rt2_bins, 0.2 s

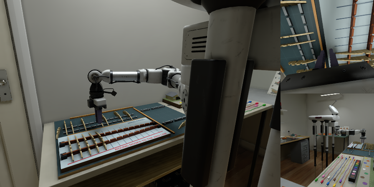R 713 165 77, 0 0 -100, -100 -9 0, 16. Base. Camera -5 346 388, 84 -49 -24, -51 -86 0

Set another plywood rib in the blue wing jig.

0 151 123 128 128 130 58 219 128 128 128
